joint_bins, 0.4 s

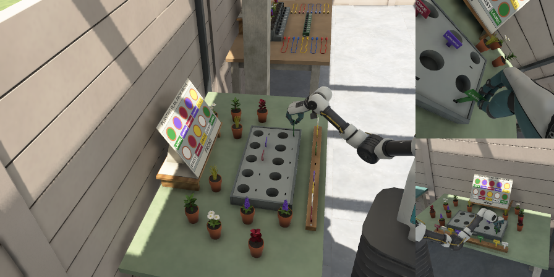R joints 44 23 78 23 -77 -26, 641 -413 76, 15 -23 -96, 96 28 8, 0, tips 15 39 124, 24 52 125, 6 54 125, -10 43 56, -22 42 51. Torso joints 342. Base. Camera 49 994 1161, 50 -61 -61, -81 -57 -9

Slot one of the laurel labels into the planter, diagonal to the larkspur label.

121 127 139 124 128 130 0 128 128 128 128 128 128 128 128 128 128 128 128 128 128 128 128 128 128 128
